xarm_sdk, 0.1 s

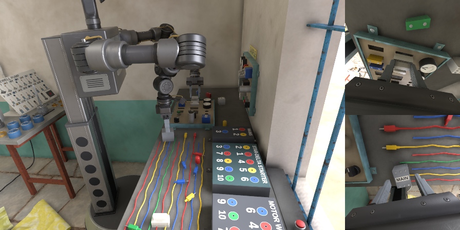R 335 -185 74, 0 0 -100, -7 -100 0, 64. L 546 206 65, -10 -40 -91, 97 -26 0, 41. Base. Camera 313 -1071 555, 5 90 -43, 99 -10 -8
right.set_servo_cartesian([334.5, -184.9, 73.6, 180.0, -0.2, -3.9])
right.set_gripper_position(496)
left.set_servo_cartesian([546.1, 205.7, 64.5, 179.9, 24.1, 74.9])
left.set_gripper_position(316)
base.move(0.0, 0.0, 0.0)

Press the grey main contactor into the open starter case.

right.set_servo_cartesian([334.2, -185.0, 71.5, 180.0, -0.2, -3.9])
left.set_servo_cartesian([546.1, 206.2, 63.9, 180.0, 24.5, 74.8])
left.set_gripper_position(234)
